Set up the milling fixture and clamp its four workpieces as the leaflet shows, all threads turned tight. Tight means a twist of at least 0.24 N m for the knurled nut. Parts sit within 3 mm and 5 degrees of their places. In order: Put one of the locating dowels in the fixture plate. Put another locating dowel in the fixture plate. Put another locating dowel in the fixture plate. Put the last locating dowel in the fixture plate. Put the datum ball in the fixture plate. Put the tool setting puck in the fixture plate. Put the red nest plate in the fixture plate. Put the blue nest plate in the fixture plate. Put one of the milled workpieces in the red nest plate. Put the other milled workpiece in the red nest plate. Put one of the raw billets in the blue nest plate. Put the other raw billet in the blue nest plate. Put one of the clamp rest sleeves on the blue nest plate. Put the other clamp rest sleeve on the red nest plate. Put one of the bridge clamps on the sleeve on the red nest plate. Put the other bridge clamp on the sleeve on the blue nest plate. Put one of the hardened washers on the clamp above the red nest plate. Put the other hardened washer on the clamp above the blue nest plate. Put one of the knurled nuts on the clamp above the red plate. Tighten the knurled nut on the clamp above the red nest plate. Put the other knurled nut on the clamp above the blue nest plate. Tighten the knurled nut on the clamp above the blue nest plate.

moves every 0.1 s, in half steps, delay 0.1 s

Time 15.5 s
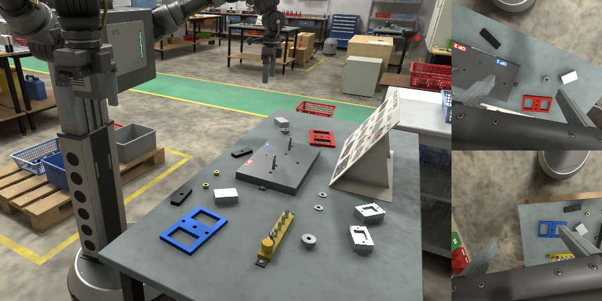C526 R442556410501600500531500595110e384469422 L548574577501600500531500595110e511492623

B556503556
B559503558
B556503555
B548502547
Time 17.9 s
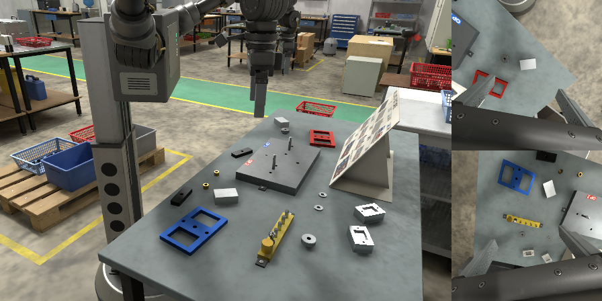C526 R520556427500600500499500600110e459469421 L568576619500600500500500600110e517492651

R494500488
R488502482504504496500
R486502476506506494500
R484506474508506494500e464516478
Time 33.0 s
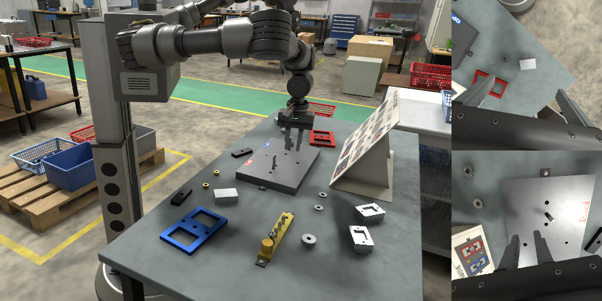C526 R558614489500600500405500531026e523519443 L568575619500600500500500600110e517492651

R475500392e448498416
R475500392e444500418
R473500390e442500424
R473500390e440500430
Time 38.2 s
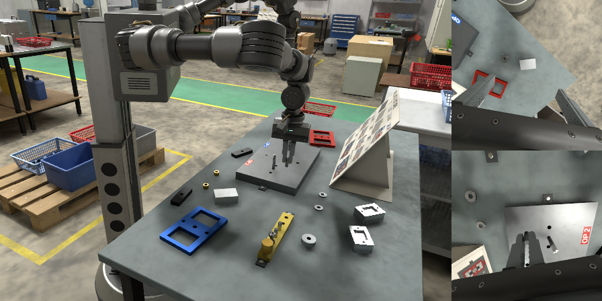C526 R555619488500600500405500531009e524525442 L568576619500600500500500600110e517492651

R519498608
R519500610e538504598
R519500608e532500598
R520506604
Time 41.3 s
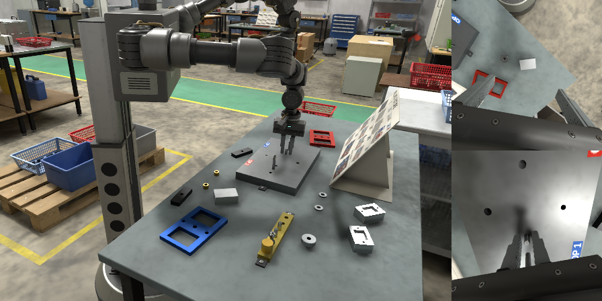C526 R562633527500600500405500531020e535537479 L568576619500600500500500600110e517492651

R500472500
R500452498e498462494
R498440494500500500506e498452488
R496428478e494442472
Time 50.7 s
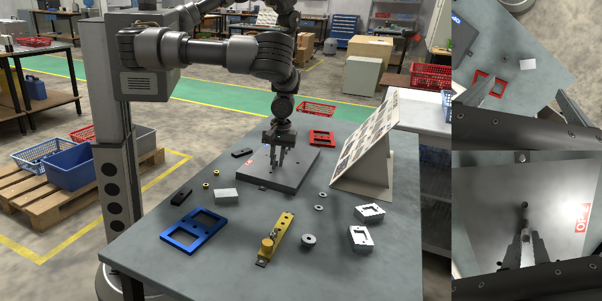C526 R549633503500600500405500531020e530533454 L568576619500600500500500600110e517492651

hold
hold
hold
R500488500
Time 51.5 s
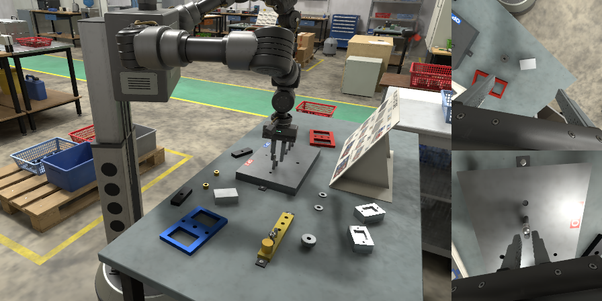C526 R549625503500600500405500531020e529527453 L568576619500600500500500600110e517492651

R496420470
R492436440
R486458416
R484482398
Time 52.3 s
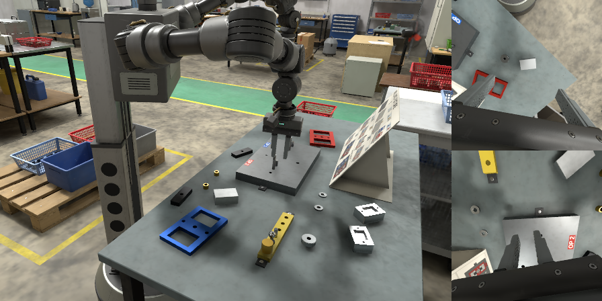C526 R545611470500600500405500531026e511518425 L568576619500600500500500600110e517492651

R485500392
R485500390
R485500390e436502446
R485500390
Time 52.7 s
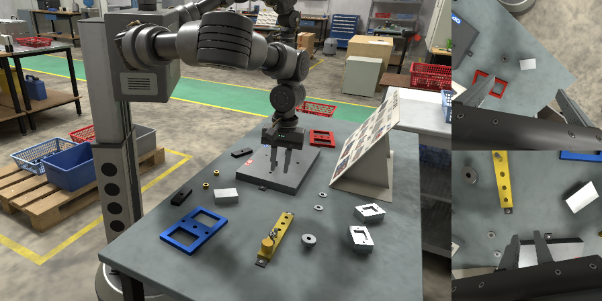C526 R542611448500600501405500531026e498520412 L568576619500600500500500600110e517492651

R485500392498500500500
R485502392
R484506394
R486524408
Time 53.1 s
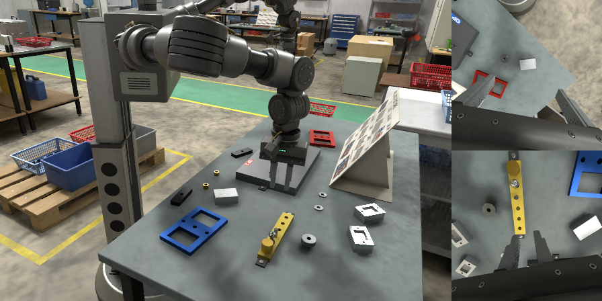C526 R538612426500600500405500531026e486522404 L568576619500600500500500600110e517492651

R490544426
R494558454
R496560476
R500546494
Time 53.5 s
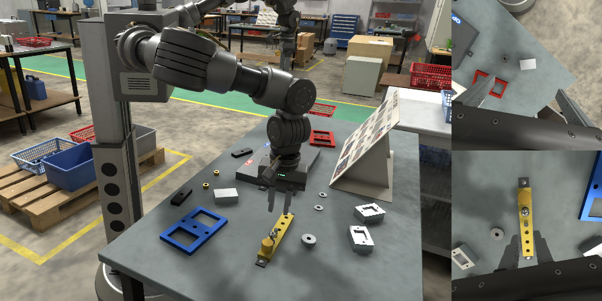C526 R537620415500600500405500531026e483526402 L568575619500600500500500600110e517492651

R500528500
R500512500
hold
R500500500
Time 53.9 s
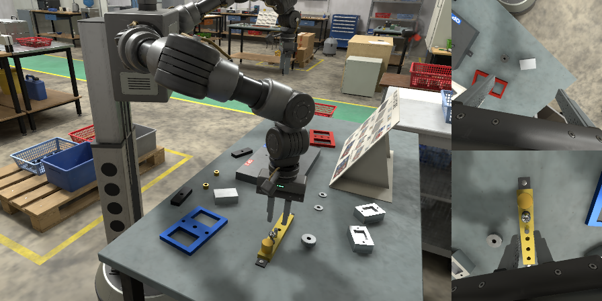C526 R537626415500600500405500531026e484529402 L568576619500600500500500600110e517492651

hold
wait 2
R500512502
R500526502
R500538500
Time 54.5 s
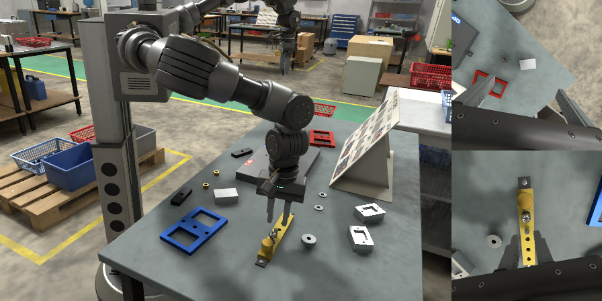C526 R537628415500600500405500531026e485530402 L568576619500600500500500600110e517492651

R500540500
R500534500
R500522500
R498510500
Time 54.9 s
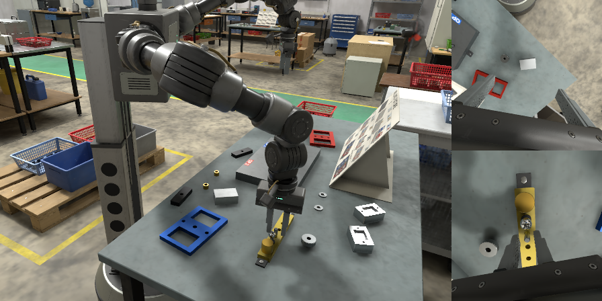C526 R537635415500600500405500531026e486533403 L568576619500600500500500600110e517492651

hold
R500500500
R500500500500500500474
hold
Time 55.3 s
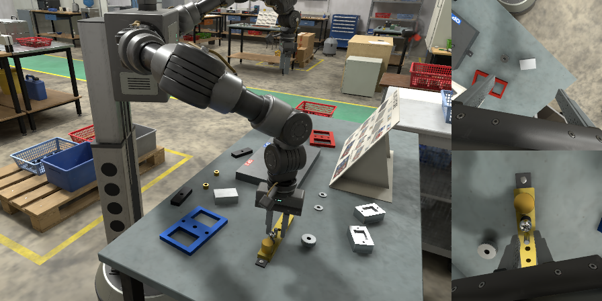C526 R537636415500600500405500531022e486534403 L568576619500600500500500600110e517492651

hold
hold
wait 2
R500488500
R500472502
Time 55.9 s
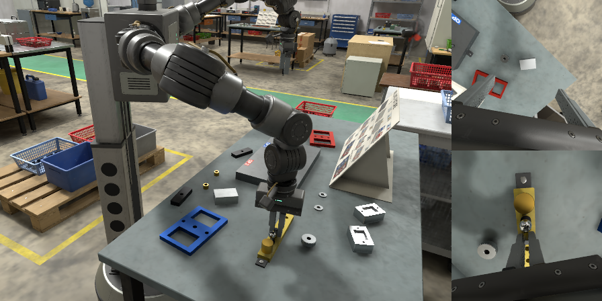C526 R537636415500600500405500531009e486533403 L568576619500600500500500600110e517492651

R502454506
R502446518
R502454550
R506470582
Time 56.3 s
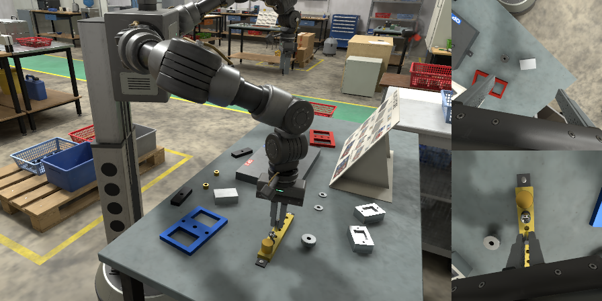C526 R537627417500600500405500531009e485530402 L568575619500600500500500600110e517492651

R508486604
R509494610
R507498612e560492542
R507498612e564490548
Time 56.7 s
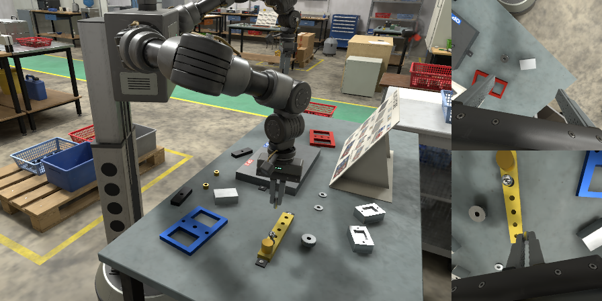C526 R539624438500600499405500531009e495528409 L568576619500600500500500600110e517492651

R507498612
R507498612
R507500612
R509498612
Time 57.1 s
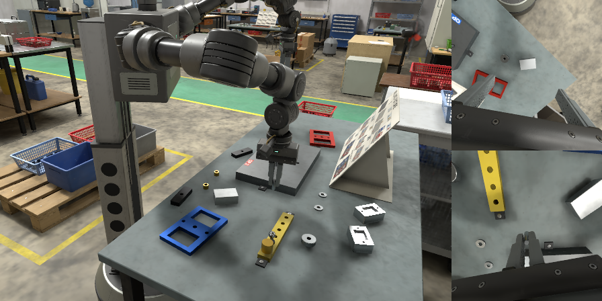C526 R540624461500600499405500531009e508528420 L568576619500600500500500600110e517492651

R507500610e564498574
R508500606e558498574
R506506590e548500566
R504512570
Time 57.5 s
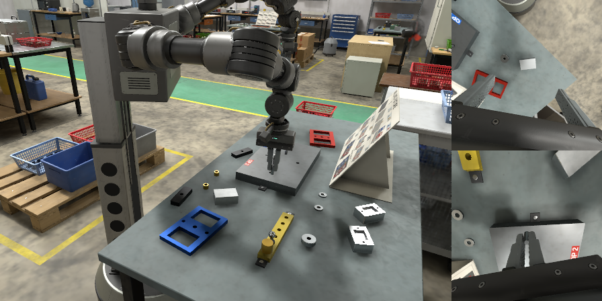C526 R542624483500600500405500531009e520528435 L568576619500600500500500600110e517492651

R504514542
R502516522
R502510508
R500504502
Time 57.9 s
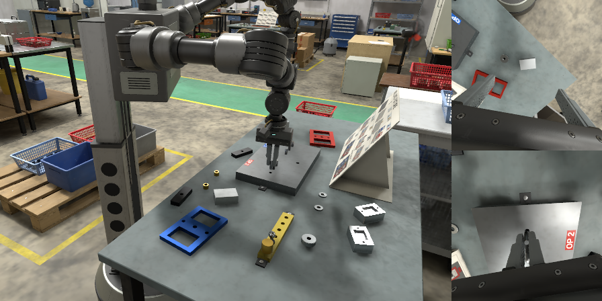C526 R543627490500600500405500531009e523530440 L568576619500600500500500600110e517492651

hold
hold
R500506500
R500512498
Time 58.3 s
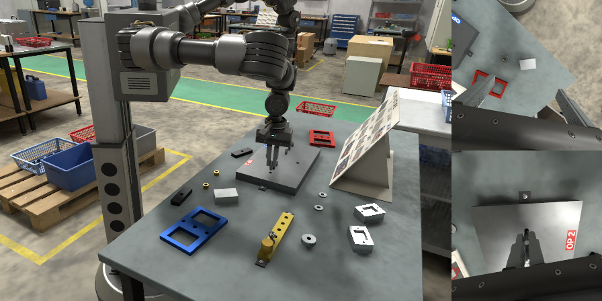C526 R543627491500600500405500531009e523531440 L568576619500600500500500600110e517492651

R500516498
R500514498
R500514500
R498514500
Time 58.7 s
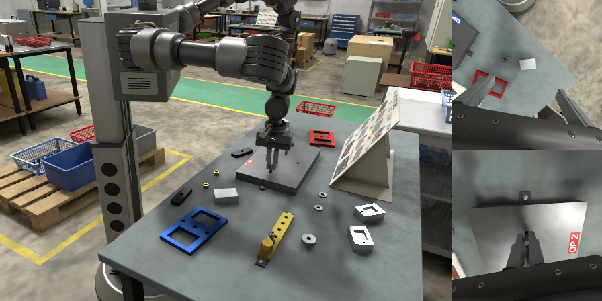C526 R543630490500600500405500531009e523533440 L568576619500600500500500600110e517492651

R500516500
R500512500
R500508500
hold
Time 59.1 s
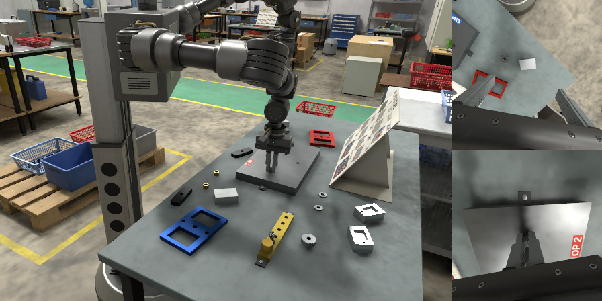C526 R543632490500600500405500531009e524534441 L568576619500600500500500600110e517492651

hold
hold
R500502500502500500511
hold
R500502500500500500500
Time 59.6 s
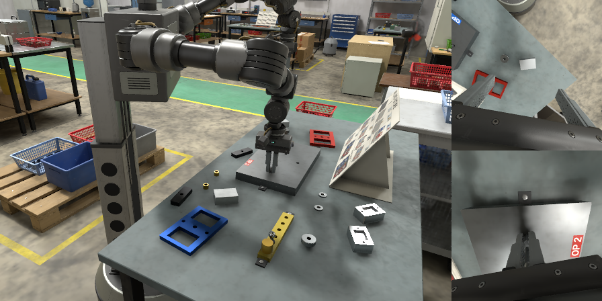C526 R543632490500600500405500531009e523535440 L568576619500600500500500600110e517492651

hold
R500500500
hold
hold
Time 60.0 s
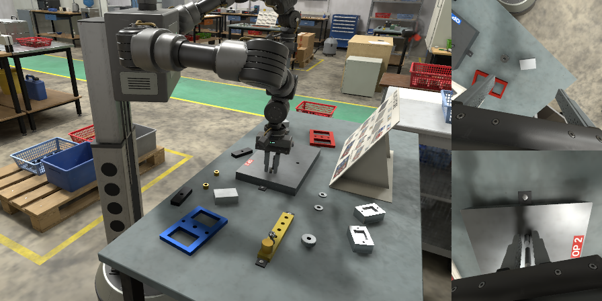C526 R543633490500600500405500531020e524535441 L568576619500600500500500600110e517492651

R500488500
R500476498
R500458494
R498448484500500500514
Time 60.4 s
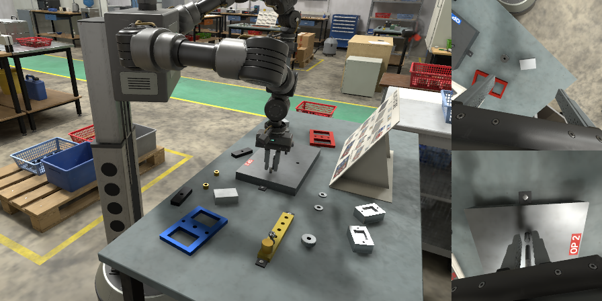C526 R543628490500600500405500531020e523532440 L568576619500600500500500600110e517492651

R494454456
R490470424500498500500e458474440
R486484400500496500500e444482424
R486492394e438490424
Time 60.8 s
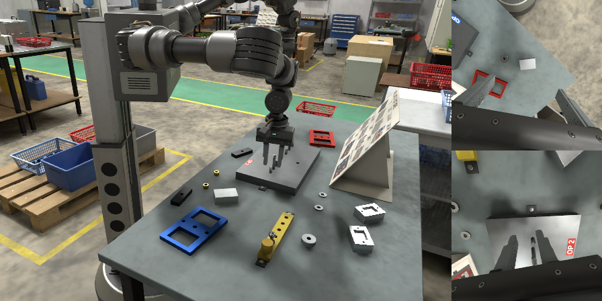C526 R541621477500600500404500529034e515526428 L568576619500600500500500600110e517492651

R487496392500496502500
R489496392
R488496394500496500500
R486498396
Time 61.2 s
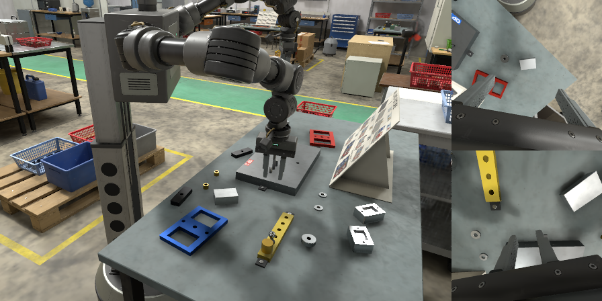C526 R539621455500600501404500527034e501527414 L568576619500600500500500600110e516492651

R487498392498498500500e434498448
R489496392498498500500e440498458
R488496394498496500500e442500464
R488498394e440506464
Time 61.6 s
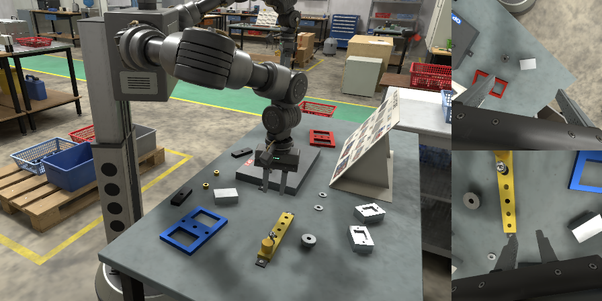C526 R536620433500600500403500525034e489527405 L568576619500600500500500600110e517492651

R488496398500496500500e452504474
R488498402
R490506416
R492514436498498500500
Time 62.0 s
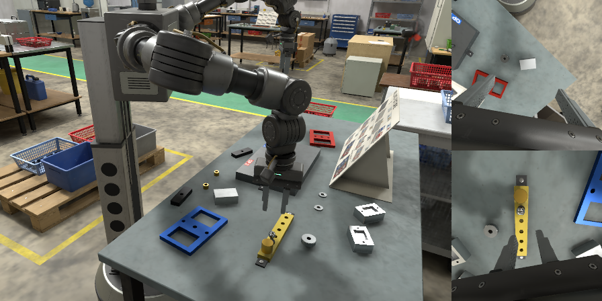C526 R534620413500600501403500523034e480528400 L568575619500600500500500600110e517492651

R496516462
R498516482
hold
hold
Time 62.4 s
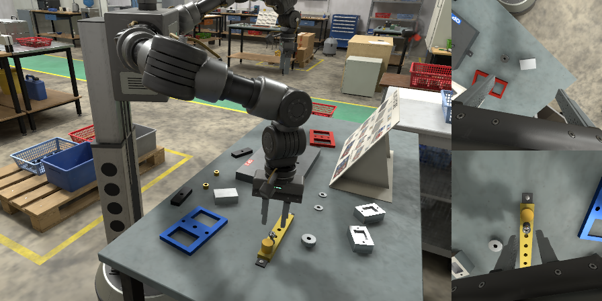C526 R533623408500600500403500522034e479530399 L568576619500600500500500600110e517492651

R500500500
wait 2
R500510500
R500522500
R500536500
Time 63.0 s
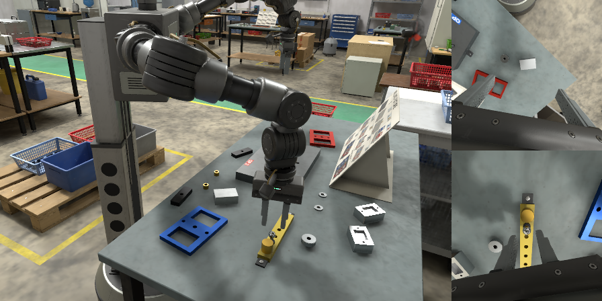C526 R533624408500600500403500522034e479530399 L568576619500600500500500600110e517492651

R500542500
R500544500
R500540500
R500530500
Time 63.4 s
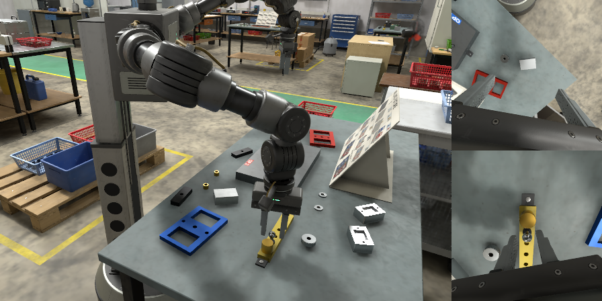C526 R533633408500600500403500522034e481534400 L568576619500600500500500600110e517492651

R500520500
R500510500
hold
hold
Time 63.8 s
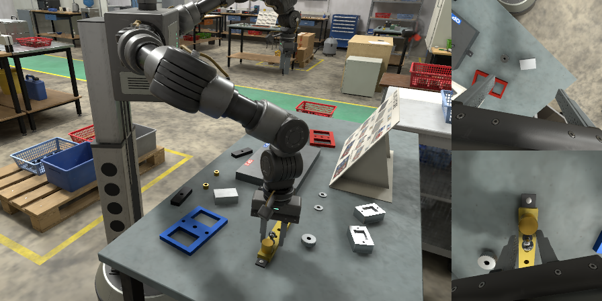C526 R533637408500600500403500522034e482535401 L568576619500600500500500600110e517492651

R500498502500500500497
hold
hold
R500500500500500500497
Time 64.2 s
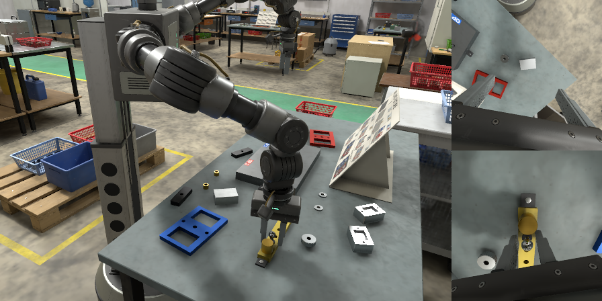C526 R533637408500600500403500522031e482535401 L568576619500600500500500600110e517492651

hold
R498500500500500500497
hold
R500500500500500500497
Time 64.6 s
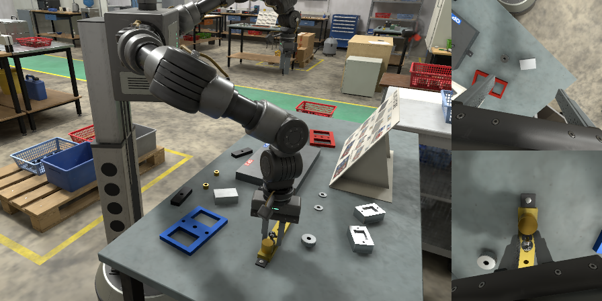C526 R533637408500600500403500522025e482535401 L568576619500600500500500600110e517492651

hold
R500500500500500500497
hold
R500498500500500500497
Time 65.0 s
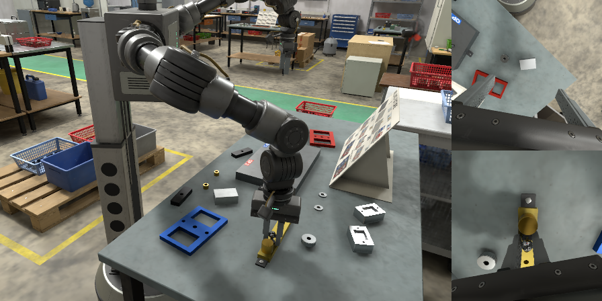C526 R533637408500600500403500522019e482535401 L568576619500600500500500600110e517492651

R500498500
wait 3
R500486500
R500470500
R500450500
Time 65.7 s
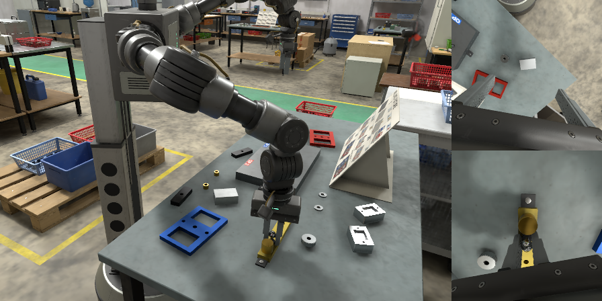C526 R533635408500600500403500522017e481534400 L568576619500600500500500600110e517492651

R500434502
R500418508
R500410520
R504424550500500500500
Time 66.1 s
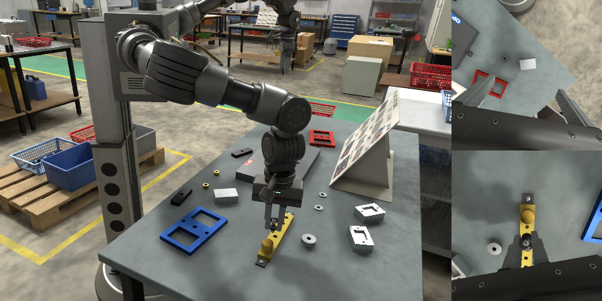C526 R534621409500600500403500522017e478529399 L568576619500600500500500600110e517492651

R508444582e518472510
R510470604e540470522
R509488614e550474528
R509500618
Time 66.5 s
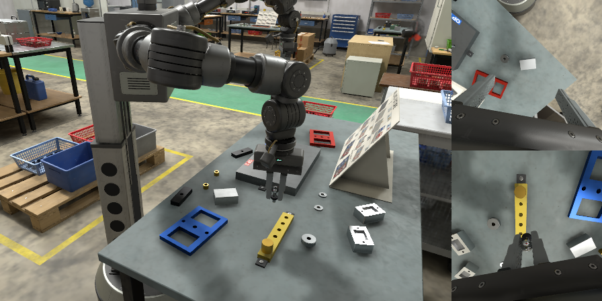C526 R535611425500600500403500522017e484523402 L568576619500600500500500600110e517492651

R509502620
R509500618
R509500618
R509500618e572488558
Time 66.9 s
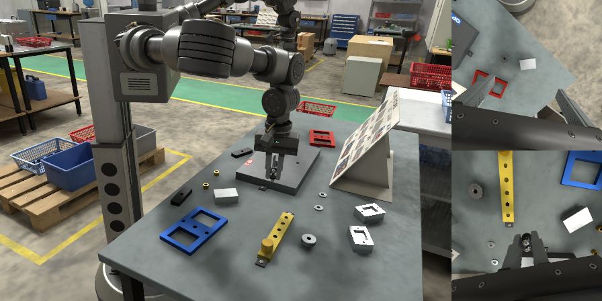C526 R537611449500600499403500522017e498522412 L568575619500600500500500600110e516492651

R509500618e574486568
R509500620e576478580
R509500620e572474586
R509498620e568480592
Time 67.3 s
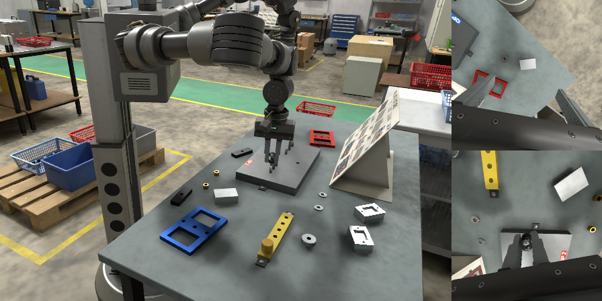C526 R539611473500600500403500522017e513518428 L568576619500600500500500600110e517492651

R509498618e562492594
R509498616e556496594
R509500618e552498600
R507502616
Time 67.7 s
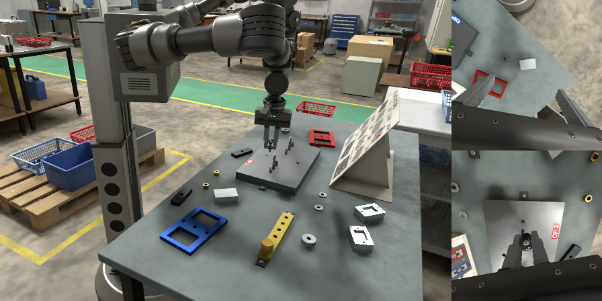C526 R541611495500600500403500522017e523517443 L568576619500600500500500600110e517492651

R509508612
R508526596
R506550576
R504566546
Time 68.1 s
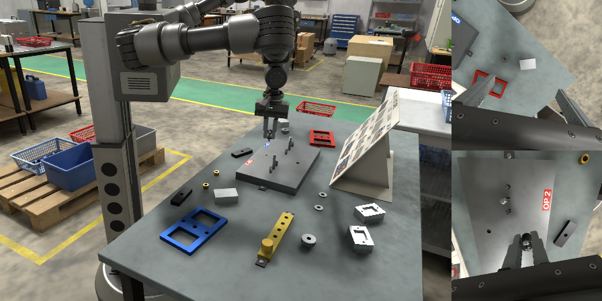C526 R543615519500600500403500522017e532522467 L568576620500600500500500600110e517492651

R502566520
R500552504e504530512
R500534498e502518506
R500514498
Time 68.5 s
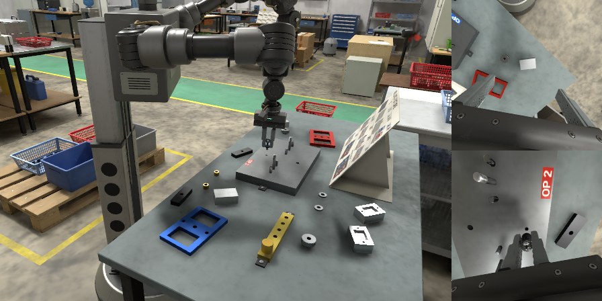C526 R543627523500600500403500522017e534529471 L568576619500600500500500600110e516493651

hold
hold
hold
R500504500
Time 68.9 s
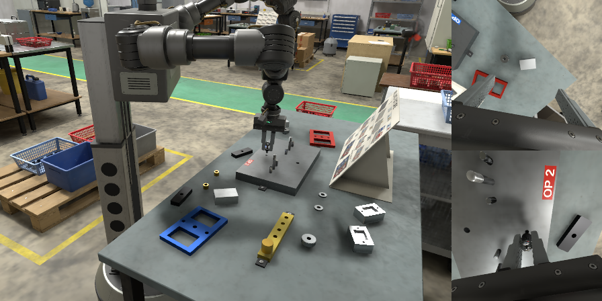C526 R543628523500600500403500522017e534529471 L568576619500600500500500600110e517492651

R500510500
R498514500
R500514500
R500514500
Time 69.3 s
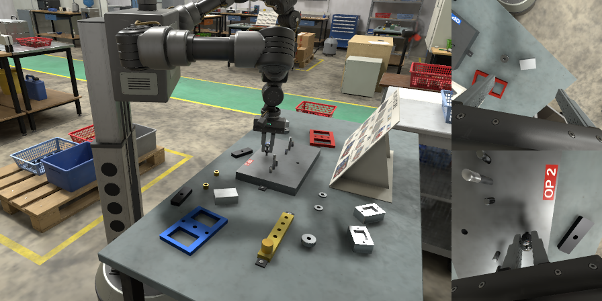C526 R543630523500600500403500522017e534531471 L568576619500600500500500600110e517492651

R500514500
R500514500
R500512500
hold
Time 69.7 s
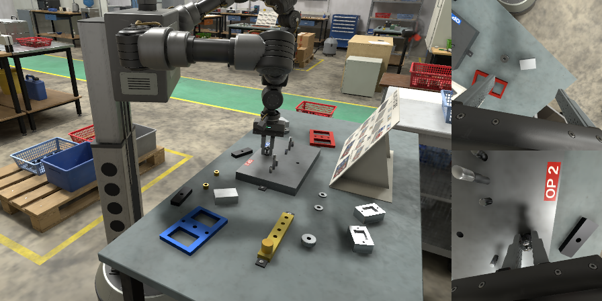C526 R543633523500600500403500522017e534533471 L568576619500600500500500600110e517492651

hold
hold
R500500500500500500511
hold
hold
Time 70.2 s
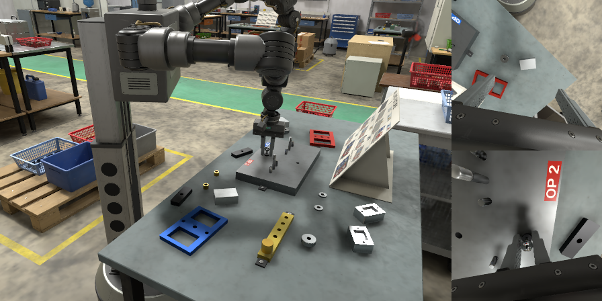C526 R543633523500600500403500522028e534534471 L568576619500600500500500600110e517492651

R500500500
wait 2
R500486500
R500472500
R500454500
R498444498
